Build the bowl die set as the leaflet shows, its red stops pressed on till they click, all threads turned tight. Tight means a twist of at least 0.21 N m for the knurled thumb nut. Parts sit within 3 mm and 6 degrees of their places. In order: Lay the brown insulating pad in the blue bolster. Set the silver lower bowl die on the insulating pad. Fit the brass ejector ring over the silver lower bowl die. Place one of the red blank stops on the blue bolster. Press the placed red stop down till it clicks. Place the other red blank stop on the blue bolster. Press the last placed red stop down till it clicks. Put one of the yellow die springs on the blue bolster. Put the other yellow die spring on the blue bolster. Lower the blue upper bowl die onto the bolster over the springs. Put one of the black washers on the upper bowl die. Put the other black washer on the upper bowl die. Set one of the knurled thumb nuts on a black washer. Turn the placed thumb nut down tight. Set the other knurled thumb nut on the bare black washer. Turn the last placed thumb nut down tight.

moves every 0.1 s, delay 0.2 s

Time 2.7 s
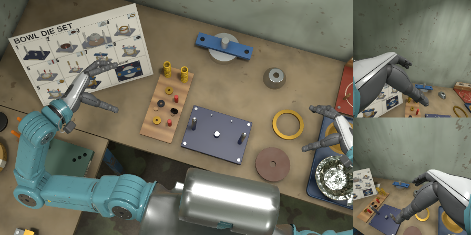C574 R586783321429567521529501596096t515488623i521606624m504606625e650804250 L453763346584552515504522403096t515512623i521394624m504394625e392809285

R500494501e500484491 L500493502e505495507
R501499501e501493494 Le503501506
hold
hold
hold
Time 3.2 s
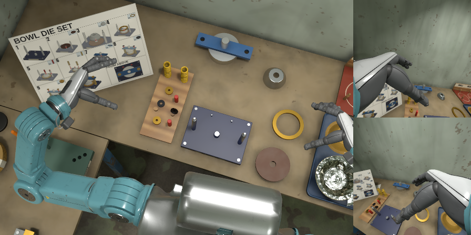C574 R586779322429567520528502596096t515488623i521606624m504606625e649794246 L454759346584553515504521402096t515512623i521394624m504394625e394805289

R498511498501497499500
R496525497502493496500 L500500500
R495535496505486492500
R494540495507479488500
R494542495508474486500
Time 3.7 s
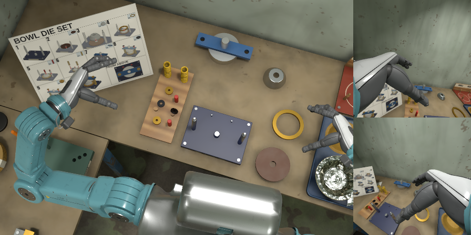C574 R585785321430570516521498598096t515488623i521606624m504606625e649796243 L454759346584553515504522402096t515512623i521394624m504394625e394805289

R493542496508473485500
R493542496509473485500
R493543495509473484500
R492543494508473484500
R492542494508473484500
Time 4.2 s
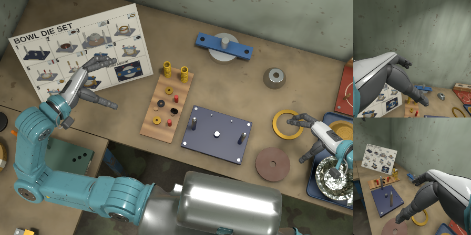C574 R582809318447585498472484595096t515488623i521606624m504606625e646806240 L454759346584553515504522402096t515512623i521394624m504394625e394805289

R492542494509472484500
R492542494509472485500
R493543494508473485500
R493543493508473485500
R493542493508475485500
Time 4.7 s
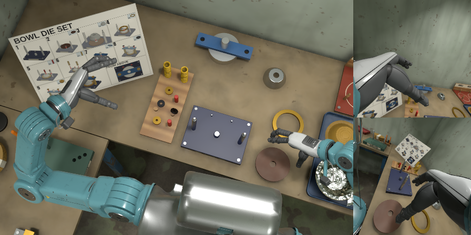C574 R579832314476597493426487566096t515488623i521606624m504606625e642814244 L454759346584553515504522402096t515512623i521394624m504394625e394805289

R493540493508478487500
R494533494505485492500
R496525496502492496500
R498514498
hold
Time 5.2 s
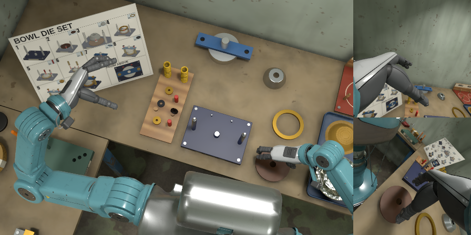C574 R577853311499600500405499532096t515488623i521606624m504606625e637820247 L454759346584553515504522402096t515512623i521394624m504394625e394805289

hold
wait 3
Rt500497499i500504498m500502499
Rt499489495i500513494m500508496
Rt499482490i500522486m500517490
Rt502479485i500521485m500519486
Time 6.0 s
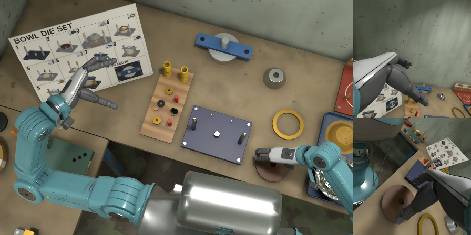C574 R576855311500600500405500531096t515487623i521606624m504607625e636821247 L454759346584553515504522402096t515512623i521394624m504394625e394805289

Ri500516487
Rt501492492i500506493m500510491
Rt498497497
Rt498499498
R500502500t499502502i500496504m500497503
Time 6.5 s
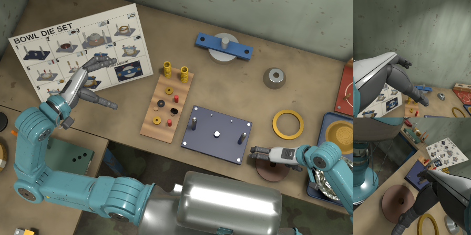C574 R576855311500600500405500531096t516464607i521630608m504629609e636821247 L454759346584553515504522402096t515512623i521394624m504394625e394805289

R501510500t500504504i500495504m500495504
R502519500i500495504m500495504
R502526500t500504503i500494504m500495504
R501528500500500499500t500504503i500496503m500496504
R501523500
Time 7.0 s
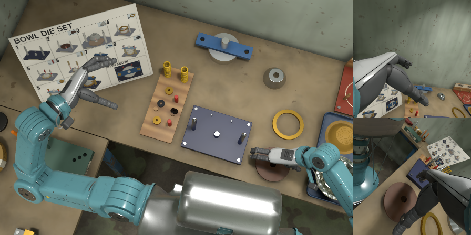C574 R577861311500600500405500531096t515467610i521625611m504626612e636822246 L454759346584553515504522402096t515512623i521394624m504394625e394805289

R500516499t500503502
R500509499t500504502i500496502m500497501
Rt500499499i500500501m500499500
Rt500501501i500498501m500498501
Rt500509505i500494503m500496501
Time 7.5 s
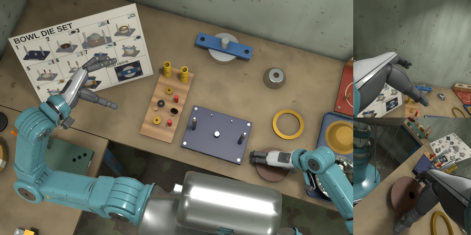C574 R577870311500600500405500531096t515473614i521620615m504621616e634825243 L454759346584553515504522402096t515512623i521394624m504394625e394805289

Rt500502502i500498502m500498502
Rt500502501i500498502m500496503
Rt501500500i500499502
Rt500502501i500495503m500496503
Rt500503502i500495503m500496503
Rt500504502i500495503m500496503
